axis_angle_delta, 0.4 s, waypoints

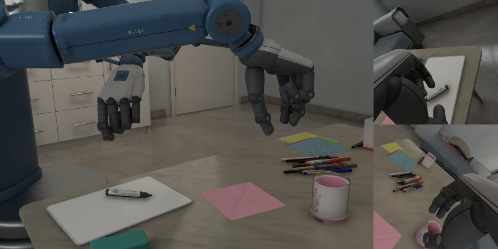R 867 -382 696, 16 7 -99, 68 71 16, 44, tips 21 34 177, 34 99 178, 9 99 178, -14 57 93, -30 56 85. L 453 -295 613, -1 0 -100, 0 100 0, 25, tips 24 -34 154, 24 -99 157, 8 -62 105, -14 -58 94, -30 -55 84. Camera 825 -1174 898, -19 95 -26, 98 19 -2

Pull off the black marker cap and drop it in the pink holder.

done
